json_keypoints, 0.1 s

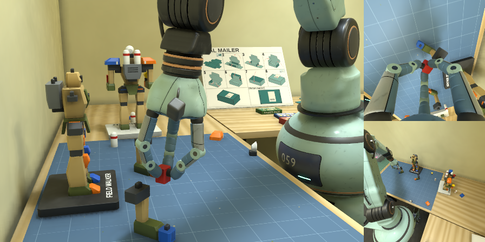R 493 162 895, 12 -8 -99, 52 -85 13, 18, tips 0 -16 146, 15 9 147, -16 10 146. Base. Camera 719 646 1099, -45 -86 -23, -89 46 0
{"arm": {"points": [478.1, 171.1, 1013.3, 482.9, 178.1, 892.1, 502.8, 145.6, 897.1], "thumb": [0.0, -15.6, 146.1], "index": [15.3, 8.7, 146.6], "middle": [-15.9, 9.5, 146.4]}, "base": [0.0, 0.0, 0.000]}

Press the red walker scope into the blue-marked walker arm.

{"arm": {"points": [483.8, 191.7, 983.1, 493.1, 193.5, 862.9, 505.1, 173.6, 865.8], "thumb": [0.0, -8.9, 143.1], "index": [4.8, 3.2, 141.6], "middle": [-4.2, 4.0, 141.2]}, "base": [-0.1, 0.1, 0.000]}
